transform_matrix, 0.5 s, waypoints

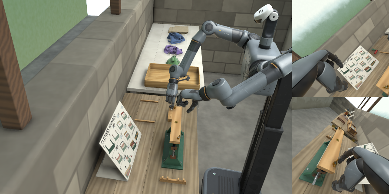R 537 71 244, 0 2 -100, 9 100 2, 35, tips 16 11 123, 27 81 125, 6 44 75, -13 40 67. L 443 492 510, 28 -7 -96, -93 24 -28, 26, tips 16 -18 124, 26 -75 125, 6 -44 75, -13 -40 67. Base. Camera 397 1559 1225, 18 -83 -53, -97 -22 2
right matrix: -0.996 0.090 -0.001 0.537 0.090 0.996 0.021 0.071 0.003 0.021 -1.000 0.244; gripper: 0.035; thumb: 0.016 0.011 0.123; index: 0.027 0.081 0.125; middle: 0.006 0.044 0.075; ring: -0.013 0.040 0.067
left matrix: -0.245 -0.929 0.276 0.443 -0.970 0.235 -0.069 0.492 -0.001 -0.284 -0.959 0.510; gripper: 0.026; thumb: 0.016 -0.018 0.124; index: 0.026 -0.075 0.125; middle: 0.006 -0.044 0.075; ring: -0.013 -0.040 0.067
base: 0.000 0.000 0.000

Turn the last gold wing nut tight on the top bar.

right matrix: -0.996 0.090 -0.001 0.543 0.090 0.996 0.021 0.061 0.003 0.021 -1.000 0.244; gripper: 0.034; thumb: 0.016 0.012 0.123; index: 0.027 0.080 0.125
left matrix: -0.245 -0.929 0.276 0.443 -0.970 0.235 -0.069 0.493 -0.001 -0.284 -0.959 0.510; gripper: 0.025; index: 0.026 -0.075 0.124
